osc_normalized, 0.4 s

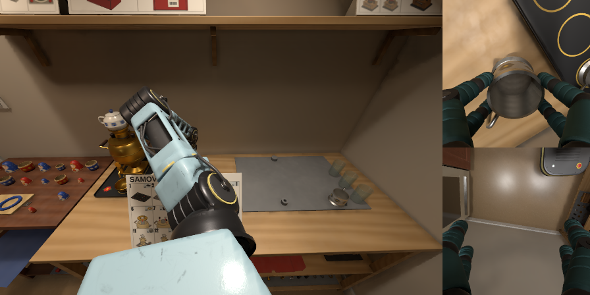R 329 -477 1209, 0 0 -100, 0 100 0, 112, tips 19 -66 131, 19 66 131, -19 66 131, -19 -66 131. L 26 711 898, -7 9 -99, -66 74 11, 50, tips 19 32 130, 19 -34 131, -19 -34 131, -19 33 131. Base. Head 78 36. Camera 68 87 1458, 17 79 -59, 98 -21 0

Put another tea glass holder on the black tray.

[0.000, 0.000, 0.000, 0.000, 0.000, 0.000, -1.00, 0.000, 0.000, 0.000, 0.000, 0.000, 0.000, 0.000, 0.000, 0.000, 0.000, 0.000, 0.000, -0.307, 0.122, 0.038, -0.001, 0.002, -0.133, 0.37, 0.000, 0.000, 0.000, 0.000, 0.000, 0.000, 0.000, 0.000, 0.000, 0.000, 0.000, 0.000, 0.000, 0.000, 0.000, 0.000, 0.000]
